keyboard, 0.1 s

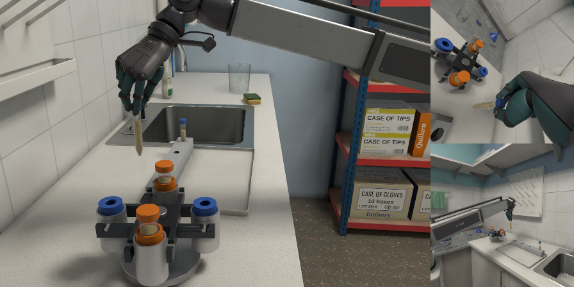R -159 203 725, -32 94 15, -41 1 -91, 14, tips 15 33 122, 24 62 123, 6 61 123, -8 28 65, -16 31 56. Base. Camera 465, 0 37 93, 100 0 0

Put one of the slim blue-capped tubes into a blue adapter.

> a4 s23 q1 x14
